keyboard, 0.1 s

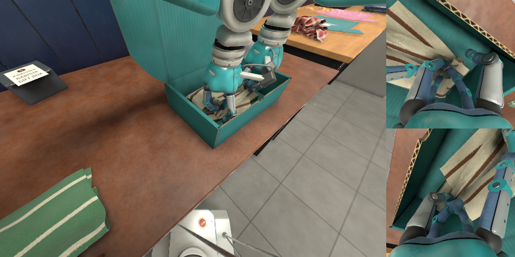R 176 237 340, -1 100 1, -48 -1 88, 1, tips 0 -1 119, 96 0 109, 0 13 123, 16 0 92. L 63 244 258, -1 100 -1, 40 -1 -92, 61, tips 0 43 123, 13 0 123, 0 -32 123, 0 0 117. Base. Head 0 52. Camera 286, 0 79 61, 100 0 0

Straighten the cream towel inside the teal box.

R> a1 f1 x1 L> f1
